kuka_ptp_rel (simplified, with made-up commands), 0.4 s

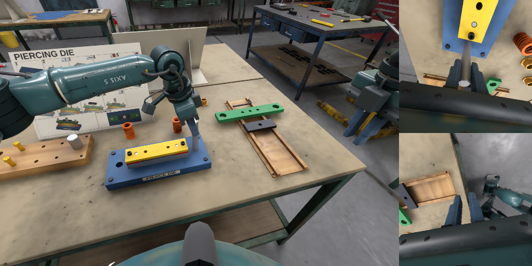R joints 118 71 -103 113 -77 99 -62, 389 -332 212, -1 -1 -100, -97 -26 1, 15. L joints 88 22 -87 85 -88 77 -12, 511 16 122, 6 -26 -96, 97 26 -1, 19. Torso joints 365. Base. Head 0 43. Camera 113 0 478, 73 0 -68, 0 -100 0

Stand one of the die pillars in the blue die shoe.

R: PTP_REL {A1 -0.04, A2 -0.08, A3 -0.02, A4 -0.11, A5 0.00, A6 -0.02, A7 -0.04}
L: PTP_REL {A1 -0.36, A2 -0.04, A3 -0.19, A4 -0.10, A5 -0.31, A6 -0.38, A7 -0.10}
L: GRIP(37.4)
